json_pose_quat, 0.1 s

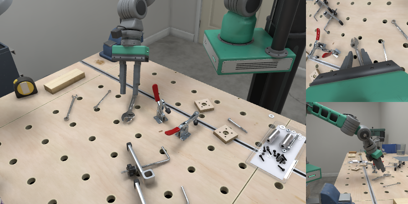R 543 394 64, 9 52 -85, 94 -32 -9, 31. Camera 508 1107 566, -5 -79 -61, -100 7 -1
{"arm": {"position": [0.543, 0.394, 0.064], "rotation": [0.195, -0.787, -0.551, -0.196], "gripper": 0.031}}

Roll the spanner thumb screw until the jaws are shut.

{"arm": {"position": [0.548, 0.401, 0.059], "rotation": [0.220, -0.778, -0.552, -0.204]}}
